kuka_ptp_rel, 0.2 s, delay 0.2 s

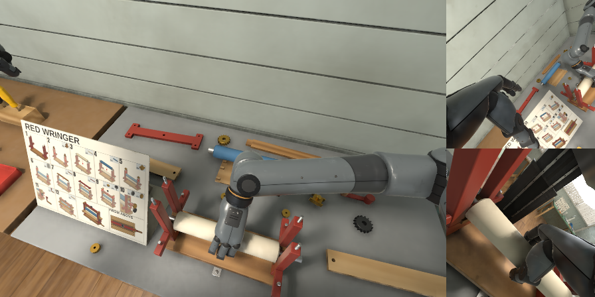R joints 56 49 -80 124 99 -67 -93, 304 -12 94, 6 19 -98, -97 25 -1, 40, tips 16 17 124, 26 73 124, 6 75 124, -15 77 121. L joints 3 77 53 128 113 -104 8, 370 349 524, 1 -1 -100, -82 57 -1, 96, tips 17 13 122, 29 -106 123, 6 -107 125, -18 -107 121. Torso joints 697. Base. Head 0 50. Camera 127 0 687, 64 0 -77, 0 -100 0

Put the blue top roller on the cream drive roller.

R: PTP_REL {A1 -0.01, A2 0.03, A3 -0.01, A4 0.06, A5 -0.03, A6 0.02, A7 0.03}
R: GRIP(62.9)
R: SET_thumb({thumb_x 1.0, thumb_y -0.6, thumb_z 0.1})
R: SET_index({index_x -0.1, index_y 1.3, index_z 0.1})
L: PTP_REL {A1 0.00, A2 -0.02, A3 0.06, A4 0.04, A5 0.03, A6 -0.03, A7 0.04}
